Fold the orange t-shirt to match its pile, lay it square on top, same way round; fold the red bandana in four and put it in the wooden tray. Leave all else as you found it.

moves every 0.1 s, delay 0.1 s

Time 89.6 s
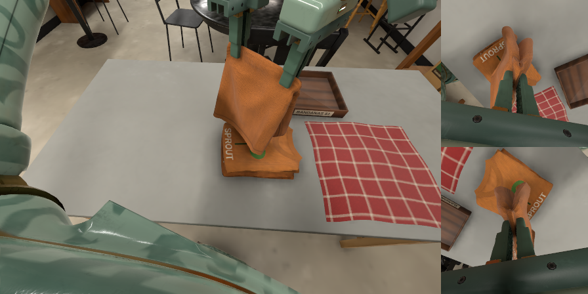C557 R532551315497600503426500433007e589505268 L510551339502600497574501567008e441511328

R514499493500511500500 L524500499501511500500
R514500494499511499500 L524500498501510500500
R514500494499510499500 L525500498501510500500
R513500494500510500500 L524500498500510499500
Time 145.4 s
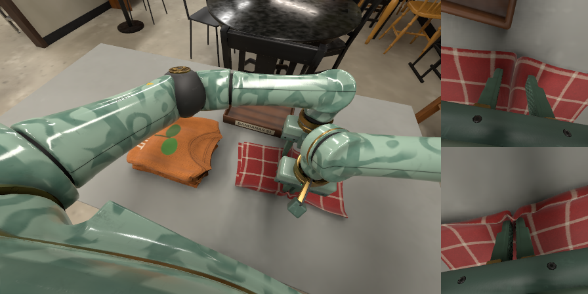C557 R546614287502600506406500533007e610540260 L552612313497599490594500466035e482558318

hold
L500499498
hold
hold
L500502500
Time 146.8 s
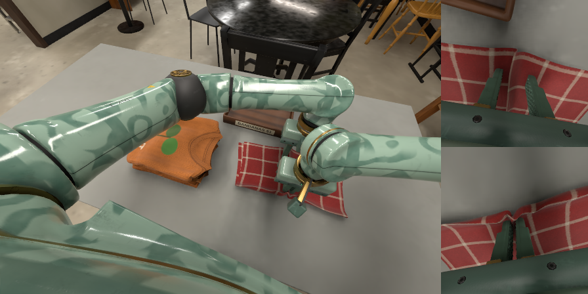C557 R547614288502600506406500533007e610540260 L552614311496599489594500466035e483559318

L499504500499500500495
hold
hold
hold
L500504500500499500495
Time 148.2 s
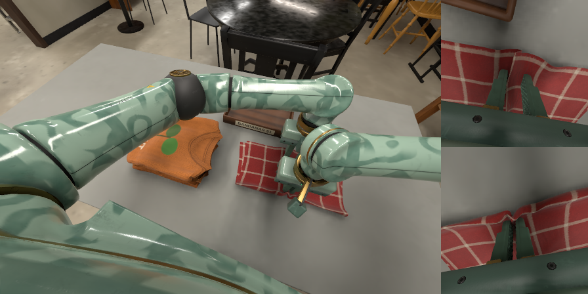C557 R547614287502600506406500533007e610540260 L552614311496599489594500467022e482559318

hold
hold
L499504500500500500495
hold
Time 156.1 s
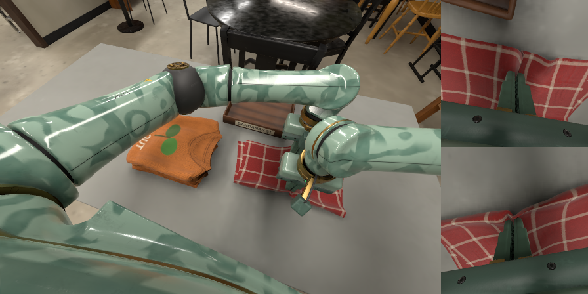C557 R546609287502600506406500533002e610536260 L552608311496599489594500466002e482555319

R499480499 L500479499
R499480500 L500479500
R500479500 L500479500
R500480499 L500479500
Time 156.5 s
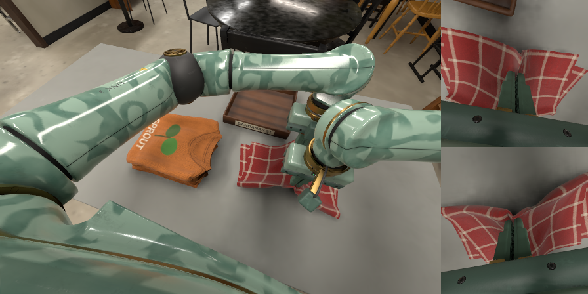C557 R546601287502600506406500533002e611529259 L552601311496599489594500467002e482550320

R500480499 L500480500
R499480499 L500480500
R499480499 L499480500
R499480499 L499479500
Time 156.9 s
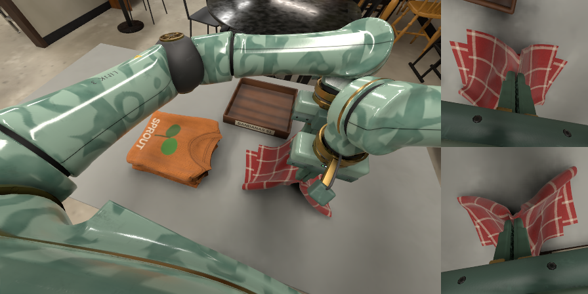C557 R546592287503600506406500533002e611522258 L552591311496599489594500466002e483544321

R500480499 L500480500
R500482500 L500483500
R500485499 L500485500
R499487499 L500486500
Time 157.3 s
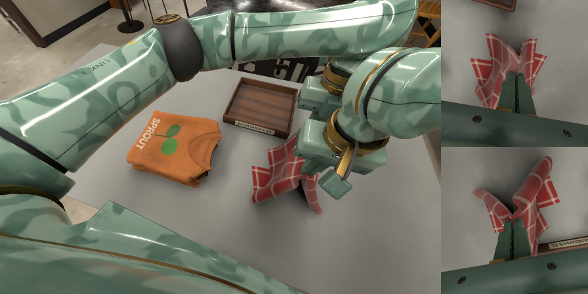C557 R546584287503600506406500533002e610516256 L552583311496599489594500466002e483538321

R499487499 L500486500
R500487499e500496498 L499487500
R500487499e501495497 L499487500
R500487500 L500487500
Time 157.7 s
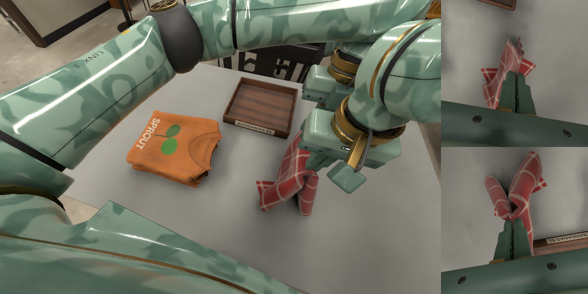C557 R546578287503600506406500533002e610513255 L552577311496599489594500466002e483534321

R499486500 L500486500
R499487499 L500487500
R500488499 L500488500
R500492499 L500492500
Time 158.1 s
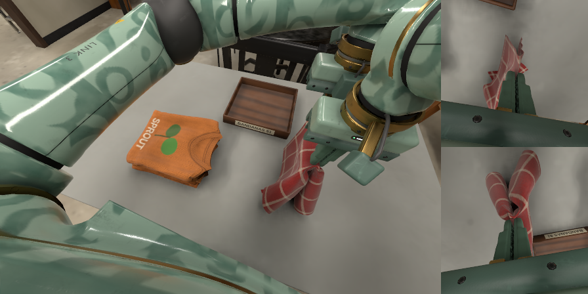C557 R546573287503600506406500533002e610509254 L552572311496599489594500466002e483530321

hold
hold
hold
hold
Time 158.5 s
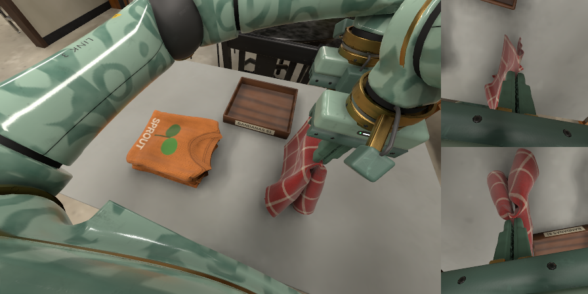C557 R546571287503600506406500533002e610508253 L552570311496599488594500466002e484528321

hold
hold
hold
R503505498 L502504499
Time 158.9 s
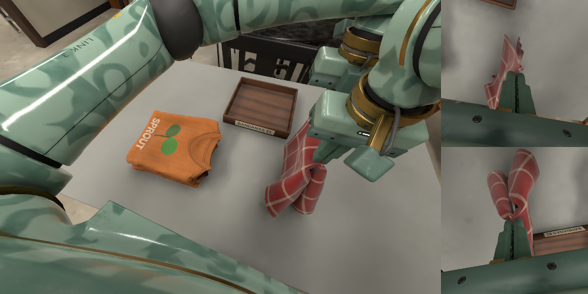C557 R546571287503600506406500533002e610508253 L552570311496599488594500466002e483529321

R505510497 L505510498
R507512497 L507513497
R507512497 L507512497500500500500
R506512497 L506512497
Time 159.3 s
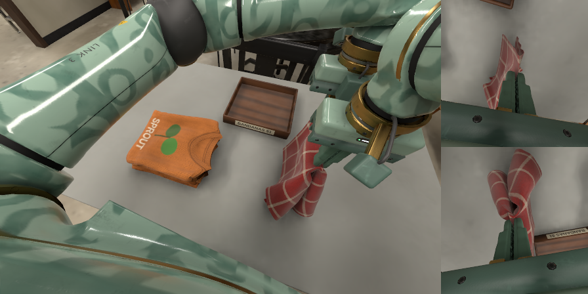C557 R548574287503600506406500533002e611510252 L554574310496599488594500467002e485531320

R506513497 L506512497
R509513496499500499500 L509512496500500498500
R512514495498500497500 L512513495499500497500
R513514494498500496500 L513514495499500496500
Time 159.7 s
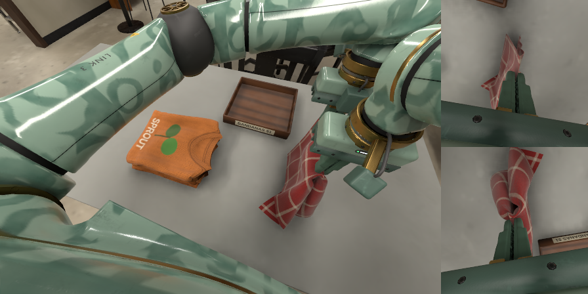C557 R551580285503600506406501533002e614514251 L557579309497599488594499467002e488535318

R512514494499500495500 L513514495499500495500
R512513494499500495500 L513513494499500495500
R513513494499500495500 L512513494499500495500
R513514494498500496500 L513514495498500495500
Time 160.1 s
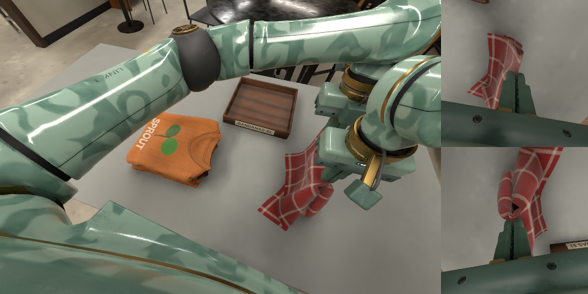C557 R557586283509600503406508533002e615517250 L562585307503599486594493467002e490541316

R513514494498500496500 L513514495498500495500
R512513495498500496500e505510498 L512513495499500495500
R512513494499500495500 L512512495499500495500
R512513494499500495500 L512512494499500496500
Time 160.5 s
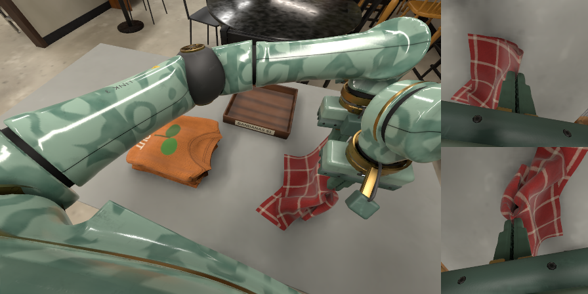C557 R562591281515599501407514533002e617520249 L568591305509598484593486467002e491547315

R512513494499500495500 L512513494499500496500
R512513495498500496500 L512513495499499495500
R512512495498500496500 L512513495499499495500
R512512495498500495500 L512512495499500495500
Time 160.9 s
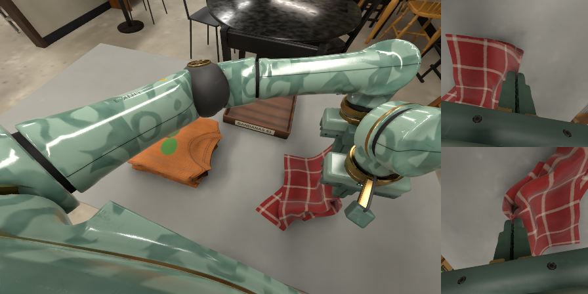C557 R567596279521598499408520533002e618523249 L572596303514597482592481467002e493551312

R512512494499500495500 L512512494499500496500
R511512495 L511511495499500497500
R510511495 L510511496
R509510496 L509510496
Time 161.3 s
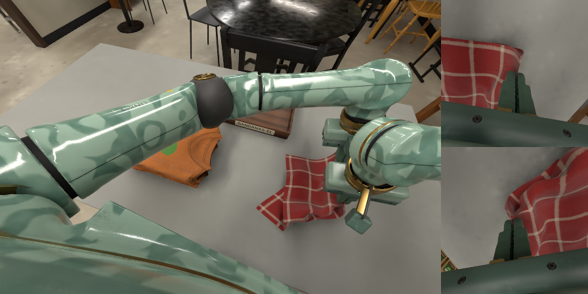C557 R572602277526596497409526532002e619526248 L577601301520596480591475468002e495555309

R509510496 L508510496
R509510496 L509510496
R509510496 L508509496
R505506497 L505505497
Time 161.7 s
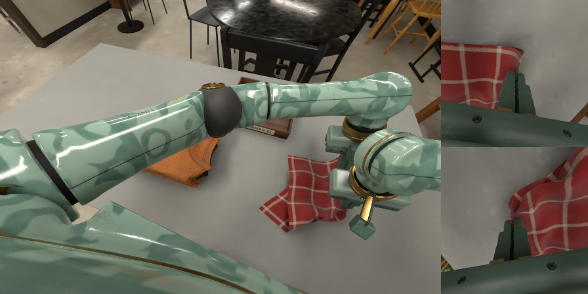C557 R576607275526596497409526532002e621529244 L582607299520596480591474468002e499557305

hold
hold
hold
hold
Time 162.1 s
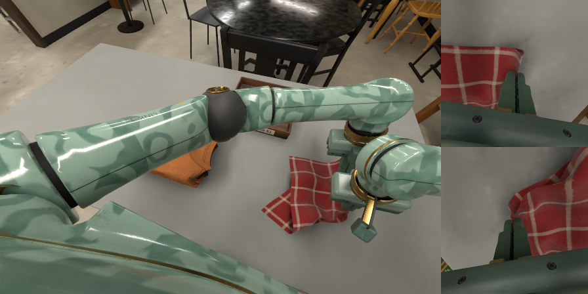C557 R577609274526596497409526532002e622531243 L583608298520596480591474468002e500557303

R501499499500500500510 L501499499500500500510
R501499499500500500514 L501499499500500500514
R501498499 L502498499
R501498499500500500508 L501499499500500500508
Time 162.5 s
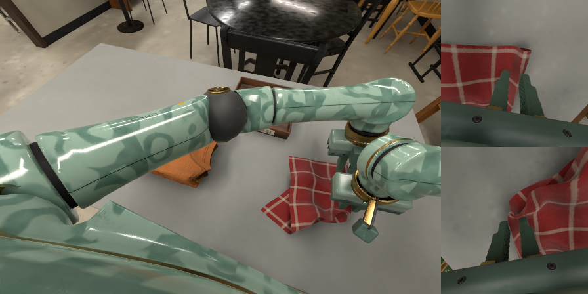C557 R578609274526596497409526532016e622531243 L583608298520596480591474468016e500557303

L501499499
R501498499 L501498500
R501492500501500501500 L500492500501500501500
R501486500501500503504 L497486500501500503504
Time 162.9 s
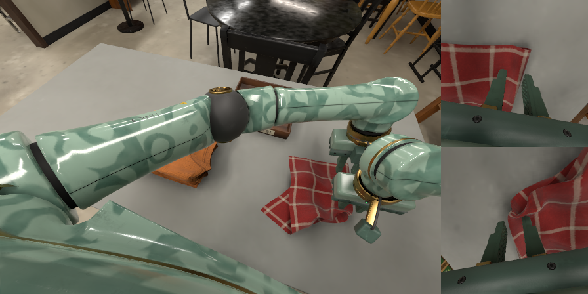C557 R578608274526596497409526532024e623530242 L584607298520596480591474468024e501556302

R501483499501500504500 L496482500501500504500
R500483499501500504500 L496482500501500504500
R500482500501500503500 L497482501501500504500
R500483499501500504503 L494483501502500504503
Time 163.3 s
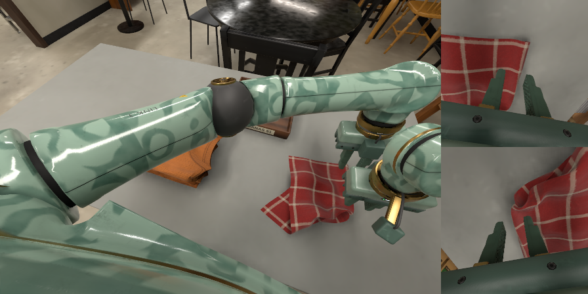C557 R579601274521598499408520532028e625527237 L583600298515597482592480468028e503552302

R503485498501497505500 L484485504503498504500
R506489496500494506500 L474487507505496504500
R507490495499493506500 L468488509505495505500
R507490495499493506500 L467489508505495505500
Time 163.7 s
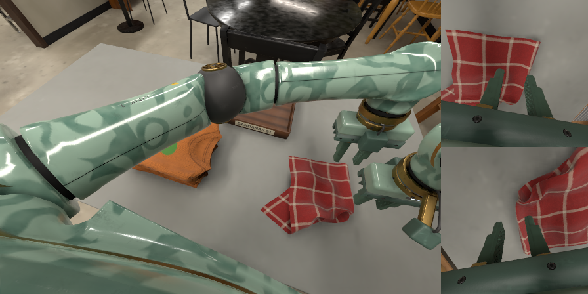C557 R580595273513599501405513527031e628526230 L575594301510599488594486470031e499549307

R506490495499494506500 L467488508505495505500
R507490495499494506503 L467488508505495506503
R507490495499493506500 L467488509505495506500
R506491496499492505500 L469489507505495505500
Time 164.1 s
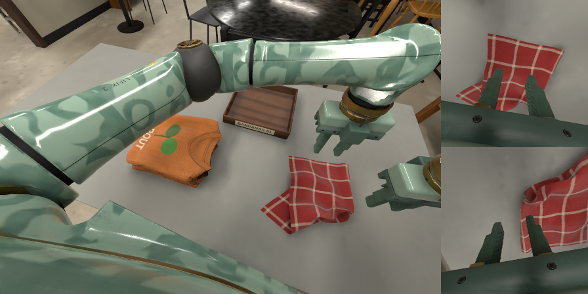C557 R583591271504600500402504518034e630527220 L562589304504600496597495477034e490545316

R503494499500488503500 L476493502503494504500
R501497504500484501500 L485498497501493502500
R500500506500482500500 L491500494500493501500
R499500507500482500500 L492500494500493500500
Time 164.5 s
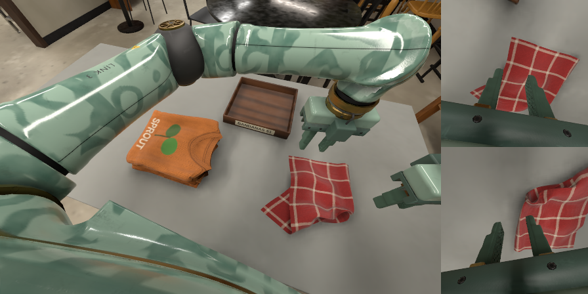C557 R585589271500600500400500499034e631527216 L553587305501600500599499485034e484540321

R499499506500482500500 L491500494500493500500
R499499506500482499500 L491500493499493500500
R499499506500482499500 L492500493499493501500
R499499507500482500500 L492500493500493501500
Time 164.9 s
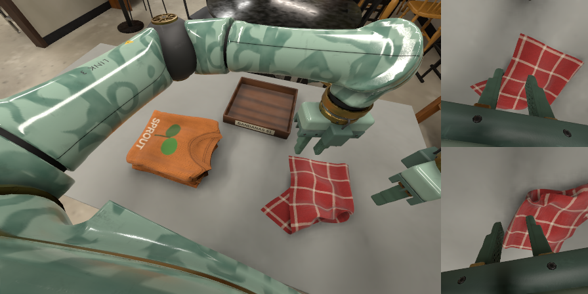C557 R584589274500600500403500476034e631528219 L550587303501600500600499494034e481539322

R499499506500482500500 L492500493500493500500
R500499506500482500500 L492500493500493500500
R499499506500481500500 L492500494500493500500
R499499506500482500500 L491500494500493500500
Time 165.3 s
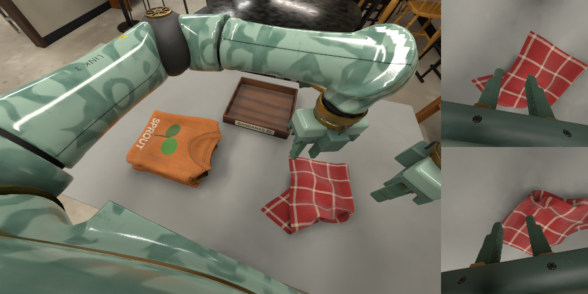C557 R584589277500600500415500448034e630529221 L546587300500600500600500506034e479537323

R499499506501482500500 L491500494500493500500
R499499506501482500500 L492500493500493500500
R500499506500482500500 L492500493500493500500
R500499507500482500500 L492500493499493501500
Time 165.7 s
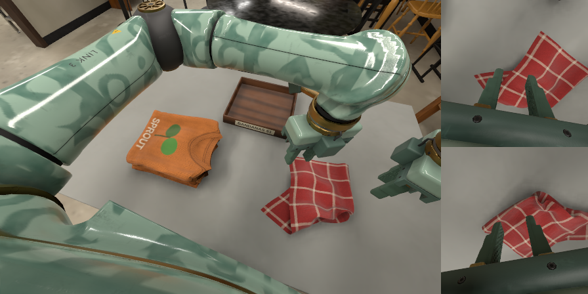C557 R584589280500600500432500427034e630530223 L543588297501600500599499516034e477536325

R499499507500482500500 L492500494499493501500
R499499506500482500500 L492500494500493500500
R499499506500482500500 L491500494500492500500
R499499506501481500500 L491500493500492500500
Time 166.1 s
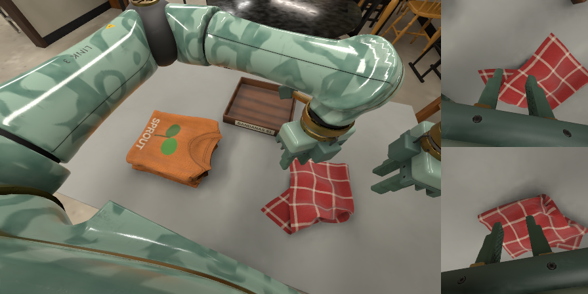C557 R584588283500600500453500412034e629532226 L540588295500600500596500527034e475534325

R499499506501481499500 L492500493500493500500
R499499506500482499500 L492500493500493500500
R499499506500482500500 L492500494500493500500
R500499506500482500500 L492500494500493500500
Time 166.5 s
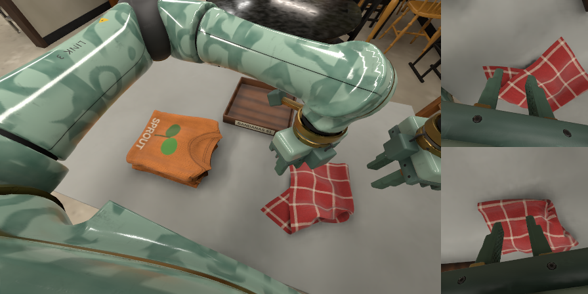C557 R584588286500600500479500402034e629533229 L536588292501600500593499537034e473532326

R500499506500482500500 L492499493500493500500
R499499506500482500500 L491499493500493501500
R499499506500482500500 L491500494500493501500
R499499507501482500500 L492501493499493500500
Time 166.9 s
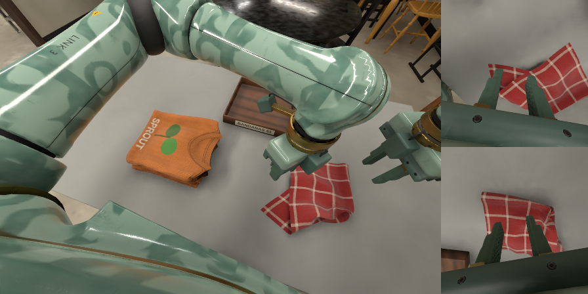C557 R584588288500600500506500400034e628535231 L533588289500600500588500547034e472530327

R494502507501482500500 L496503493500494500500
R489505508500481500500 L499505493500496500500
R487507508500481500500 L501506492500496500500
R487507508500481500500 L501507492500496500500
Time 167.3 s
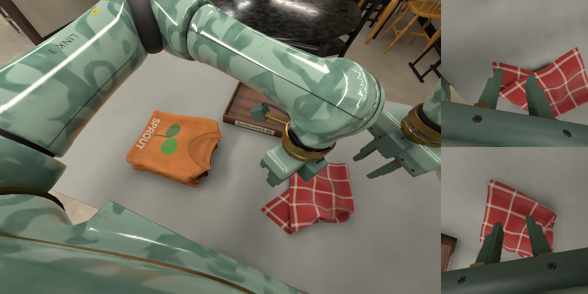C557 R581589292500600500532500405034e626537235 L531590287500600500585500553034e472529327

R487507508501481500500 L501507492500496500500
R487507508500481500500 L501507492500496500500
R487507509500481500500 L501507492500496500500
R487507509500482500500 L501507492500496500500
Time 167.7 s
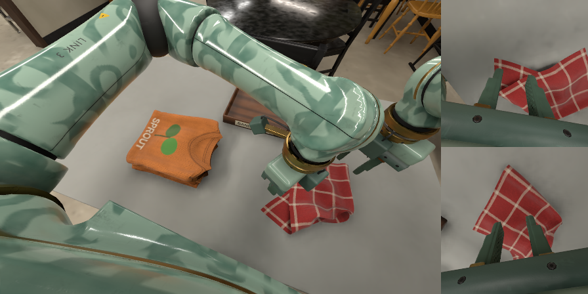C557 R576593295500600499557500418034e624540241 L532593284500600500581500559034e474530326

R487506508501482500500 L501507492500496500500
R487506508501481500500 L501506492500496500500
R487507508501481500500 L501506492500496500500e505507498
R488507508500482500500 L500506493500496500500e504507499
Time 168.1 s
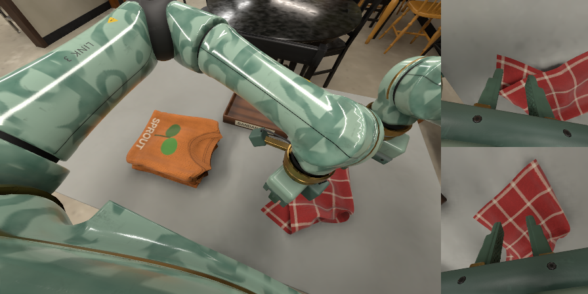C557 R570596299500600500578500437034e620544246 L532596280500600500577500563034e477531325

R492504505500489500500 L500504495e503504499
L500501498500499500500e500501500
Le499500500
hold
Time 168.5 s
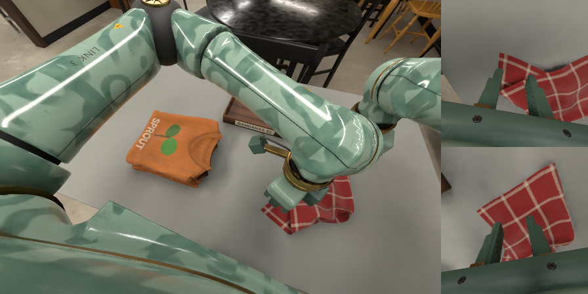C557 R568597301500600500585500448034e618547249 L532597279500600500575500566034e478533324

R499500500500499500500 L500501499
R495502503500492500500 L500503497500498500500
R490505506500485500500 L501505494500496500500
R488507508500482500500 L501506492500496500500
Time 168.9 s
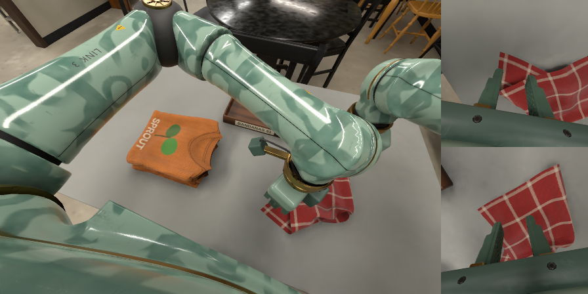C557 R567598302500600500589500454034e617547250 L533598278500600500574500567034e478533324

R487507509500481500500 L501507492500496500500
R487507508501481500500 L501507492500496500500
R488506508501482500500 L501506492500496499500
R492503505500489500500 L500504495
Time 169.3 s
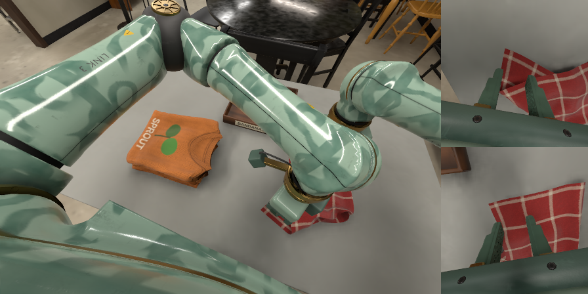C557 R561601306500600500598500480034e613552255 L533602275500600500570500571034e481535322

R497501501500496500500 L499501498500499500500
hold
R500499499
hold
